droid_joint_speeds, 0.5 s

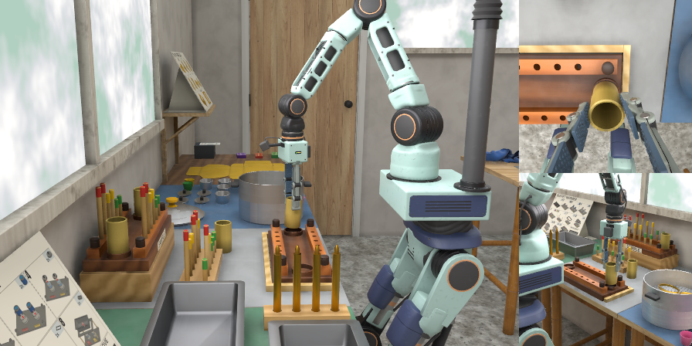R joints 55 25 50 132 -33 36 5, 367 -62 131, -1 0 -100, 26 -96 0, 47. Torso joints 386. Base. Camera 490 1442 541, -2 -98 -21, -100 2 0

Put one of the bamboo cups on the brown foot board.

[-0.13, 0.12, -0.10, -0.07, -0.07, 0.07, 0.08, 0.72, 0.000, 0.000, 0.000, 0.000]
